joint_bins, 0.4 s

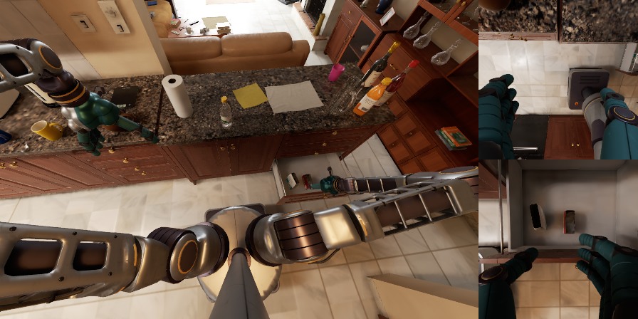R joints 83 53 18 110 11 -6 -1, 347 -669 527, 31 -1 -95, 0 -100 1, 96, tips 0 -64 232, 37 61 235, 0 60 234, -37 61 234. L joints -13 -2 -27 111 -22 68 84, 476 434 1139, 0 0 -100, 0 -100 0, 202, tips 0 120 232, 37 -117 234, 0 -117 234, -37 -117 234. Torso joints 33. Camera 36 -10 1715, 45 -5 -89, -12 -99 0

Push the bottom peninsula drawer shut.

183 137 152 153 97 110 114 122 128 128 128 128 128 128 128 128 128 128 128 128 128 128 128 128 128 128 128 255 128 128 128 128 128 128 128 128 128 128 128 128 128
